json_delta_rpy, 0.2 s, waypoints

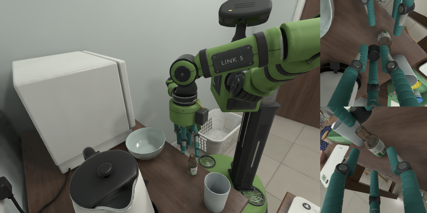R 279 366 868, 0 95 -31, 99 -3 -10, 50. L 310 403 934, 0 0 -100, -91 -41 0, 22. Camera 331 785 1272, 10 -87 -48, -99 -8 -6

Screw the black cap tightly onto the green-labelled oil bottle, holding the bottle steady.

{"right": {"position": {"x": 0.0, "y": 12.9, "z": -4.7}, "rotation": {"roll": 0.0, "pitch": 0.0, "yaw": -0.1}}, "left": {"position": {"x": -15.2, "y": 10.8, "z": 22.4}, "rotation": {"roll": 0.1, "pitch": 0.3, "yaw": 11.5}, "grip": 0.01}}
